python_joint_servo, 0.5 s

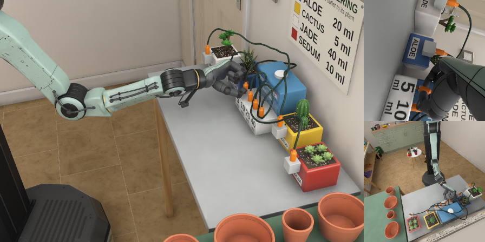R joints -2 25 84 42 -36 -107, 861 92 80, 92 -19 -34, 27 94 21, 3, tips 23 38 130, 25 66 131, 8 54 76, -14 51 67. Torso joints 532. Camera 792 -1160 907, -10 79 -61, 99 9 -5
arm.servo_j([-0.027, 0.440, 1.463, 0.728, -0.622, -1.870])
arm.gripper.move(0.003)
arm.move_thumb(0.023, 0.038, 0.130)
arm.move_index(0.025, 0.066, 0.131)
arm.move_middle(0.008, 0.054, 0.076)
arm.move_ring(-0.014, 0.051, 0.067)
torso.move(0.532)

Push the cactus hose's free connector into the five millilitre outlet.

arm.servo_j([-0.028, 0.436, 1.445, 0.749, -0.605, -1.895])
arm.gripper.move(0.000)
arm.move_thumb(0.026, 0.060, 0.118)
arm.move_index(0.029, 0.048, 0.118)
